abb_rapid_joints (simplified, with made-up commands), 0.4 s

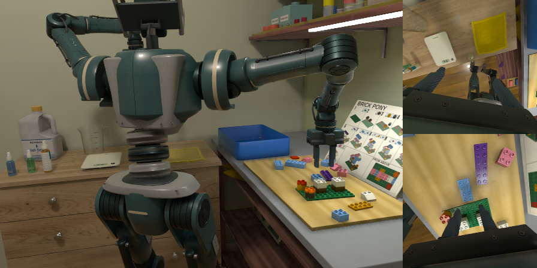R joints 47 109 -78 115 -90 59 -13, 245 -517 96, -1 0 -100, 35 -94 0, 40. L joints -20 134 40 108 132 -88 41, 380 260 402, 0 0 -100, 0 -100 0, 110. Torso joints 446. Base. Camera -897 -471 465, 92 32 -23, 32 -95 -4
T_ROB_R: MoveAbsJ [47.2,109.1,-77.9,114.8,-90.0,59.3,-13.0], v10, fine, tool0;
T_ROB_R: g_MoveTo 40.4;
T_ROB_L: MoveAbsJ [-20.3,133.9,40.4,107.9,132.2,-88.1,40.6], v10, fine, tool0;
T_ROB_L: g_MoveTo 110.0;
Set_torso [446.4];
Set_base [0.0,0.0,0.0];

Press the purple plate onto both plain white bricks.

T_ROB_R: MoveAbsJ [47.3,93.6,-71.2,98.8,-91.2,66.6,-8.7], v300, fine, tool0;
T_ROB_L: MoveAbsJ [-20.3,133.8,40.4,107.9,132.2,-88.1,40.6], v10, fine, tool0;
Set_base [-0.1,0.0,0.0];
